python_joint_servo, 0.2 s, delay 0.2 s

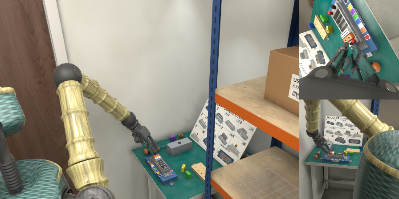R joints 134 -13 -26 110 -15 -34 36, 660 -472 95, -15 -56 -82, 52 66 -54, 13. Torso joints 562. Camera -611 -378 1009, 90 -6 -43, -10 -99 -6
arm.servo_j([2.337, -0.229, -0.449, 1.913, -0.254, -0.586, 0.634])
arm.gripper.move(0.013)
torso.move(0.562)

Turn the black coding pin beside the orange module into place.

arm.servo_j([2.326, -0.224, -0.454, 1.914, -0.256, -0.574, 0.635])
